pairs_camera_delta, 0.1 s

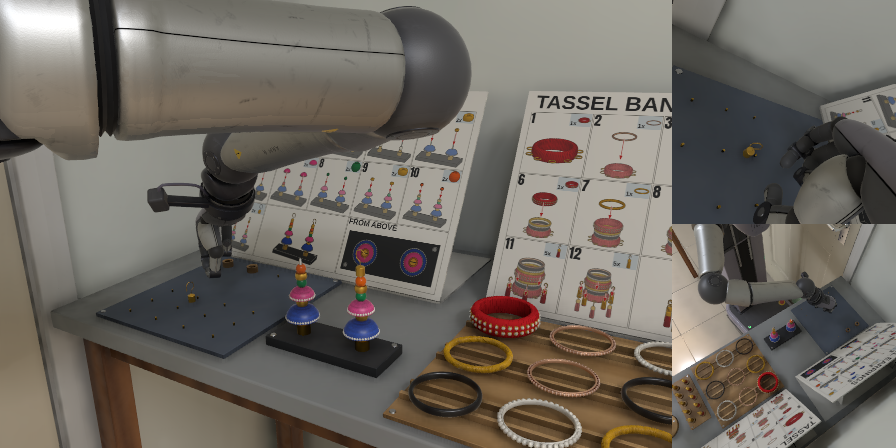R -166 67 798, -5 97 24, -34 -25 91, 10, tips 14 24 90, 15 56 92, 5 37 62, -8 34 56. Base. Camera 1143, -3 -96 -29

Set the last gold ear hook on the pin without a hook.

position x=-29 y=+9 z=+24 rotation rx=+0.3 ry=-6.9 rz=-1.5 grip=+1 thumb thumb_x=+0 thumb_y=+0 thumb_z=+0 index index_x=+0 index_y=+0 index_z=+0 middle middle_x=+0 middle_y=+0 middle_z=+0 ring ring_x=+0 ring_y=+0 ring_z=+0 | base forward=+0 left=+0 turn_left=+0.0
